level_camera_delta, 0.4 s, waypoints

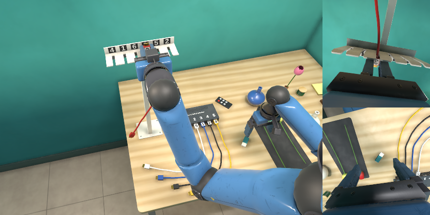R 388 857 536, 0 100 0, -98 0 -22, 94. L -55 457 578, -22 18 96, -97 0 -22, 19. Base. Camera 1739, -2 79 62, 100 3 0

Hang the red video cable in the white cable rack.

R500500500 L500500500500500500515 B500500500
